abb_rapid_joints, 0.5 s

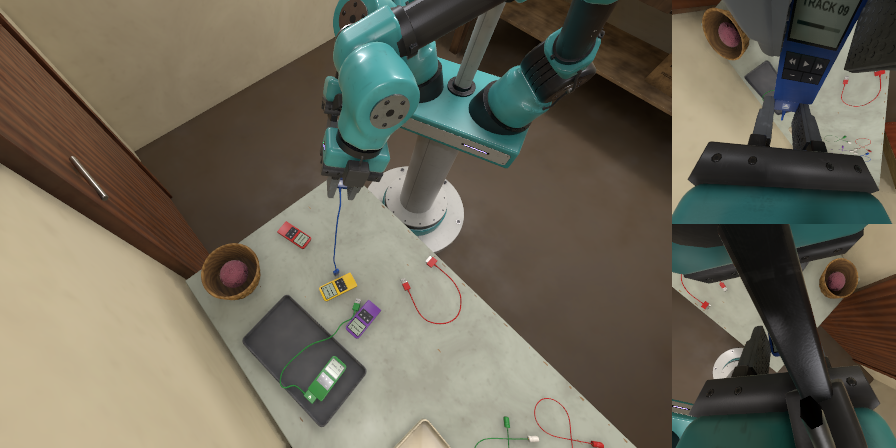R joints -23 13 127 -72 25 45, 572 -113 333, 60 10 -79, 48 -84 25, 39. L joints -36 39 83 -20 54 -104, 653 -73 327, 24 -16 -96, -48 84 -26, 25. Camera 913 72 805, -37 -23 -90, -48 88 -3
T_ROB_R: MoveAbsJ [-23.5,13.5,126.7,-71.6,24.8,45.4], vmax, fine, tool0;
T_ROB_R: g_MoveTo 38.7;
T_ROB_L: MoveAbsJ [-35.6,39.2,83.1,-20.5,53.9,-104.3], vmax, fine, tool0;
T_ROB_L: g_MoveTo 24.7;

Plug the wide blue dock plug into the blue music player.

T_ROB_R: MoveAbsJ [-23.1,13.8,126.5,-73.2,24.1,46.3], vmax, fine, tool0;
T_ROB_R: g_MoveTo 28.6;
T_ROB_L: MoveAbsJ [-35.3,39.5,82.6,-21.4,54.2,-104.4], vmax, fine, tool0;
T_ROB_L: g_MoveTo 14.6;
